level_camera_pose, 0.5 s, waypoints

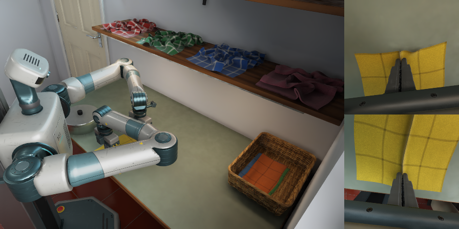R -275 854 817, 0 100 0, 74 0 -68, 2. L -137 854 960, 0 100 0, 74 0 -67, 2. Base. Camera 1647, 2 58 81, 100 -4 0
R431713454500600500574500432002 L466713490500600500574500433002 B500500500

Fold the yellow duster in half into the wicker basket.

R431707454500600500574500432000 L466707490500600500573500432000
